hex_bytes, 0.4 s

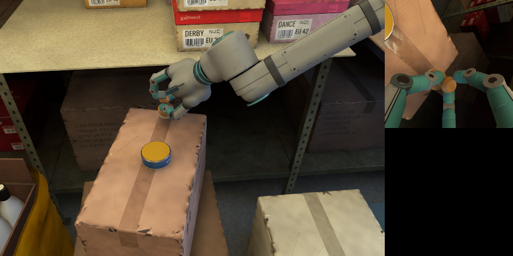R -78 534 741, -56 71 43, -8 -56 82, 20, tips 0 -20 178, 17 9 177, -17 10 178. Camera 1431, 0 65 76, 100 0 0

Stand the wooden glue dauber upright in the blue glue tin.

9F258A63A97E8D9832F8E800800800800800800800800800
